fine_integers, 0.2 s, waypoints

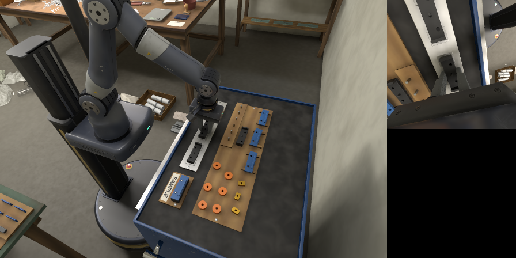R 454 79 21, -8 3 -100, -100 -1 8, 25. Base. Camera 678 -470 678, -30 60 -74, 92 38 -7
45367,7902,2058,22016,-21869,-1262,2499,0,0,0

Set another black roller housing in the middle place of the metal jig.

45597,7894,1908,21884,-21762,-916,1368,-2,-4,-2
